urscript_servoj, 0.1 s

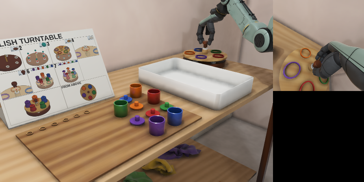R joints 28 28 93 8 -87 -12, 673 -261 933, -3 0 -100, 97 -24 -3, 36, tips 19 29 148, 31 83 150, 8 84 150, -13 49 79. Torso joints 645. Base. Camera -123 1044 1245, 67 -64 -38, -69 -72 -1
servoj([0.4864, 0.4938, 1.6285, 0.1363, -1.5158, -0.2071])
rq_move(176)
set_thumb([0.019, 0.029, 0.148])
set_index([0.031, 0.083, 0.150])
set_middle([0.008, 0.084, 0.150])
set_ring([-0.013, 0.049, 0.079])
set_torso([0.645])
set_base([0.000, 0.000, 0.0000])

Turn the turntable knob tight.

servoj([0.5514, 0.5452, 1.5352, 0.3616, -1.5600, -0.5306])
set_middle([0.008, 0.083, 0.150])
set_ring([-0.013, 0.049, 0.078])
set_base([0.000, 0.000, 0.0001])
